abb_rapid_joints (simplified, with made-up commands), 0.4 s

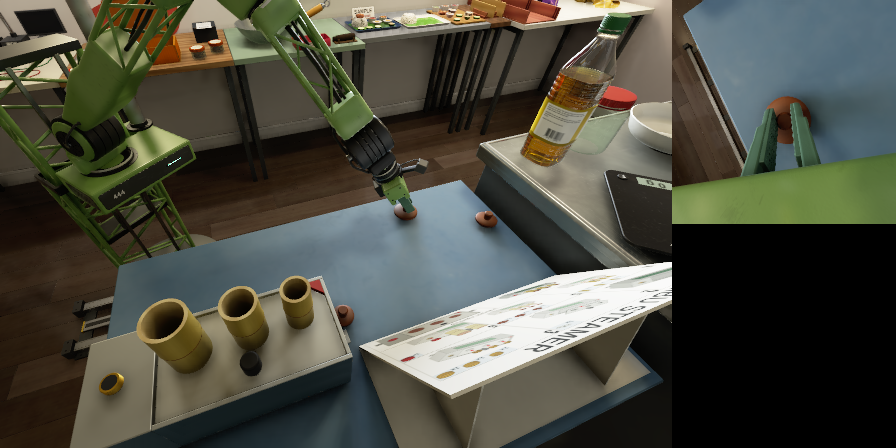R joints -14 46 95 55 14 -73, 989 289 942, 43 31 -85, 59 -80 0, 18. Torso joints 652. Base. Camera 1141 -322 1508, -37 58 -72, 85 53 -1
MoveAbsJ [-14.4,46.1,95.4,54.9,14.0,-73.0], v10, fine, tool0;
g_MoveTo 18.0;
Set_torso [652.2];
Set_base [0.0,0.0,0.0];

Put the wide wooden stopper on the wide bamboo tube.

MoveAbsJ [-13.4,43.7,96.9,51.3,14.4,-69.0], v100, fine, tool0;
g_MoveTo 0.0;
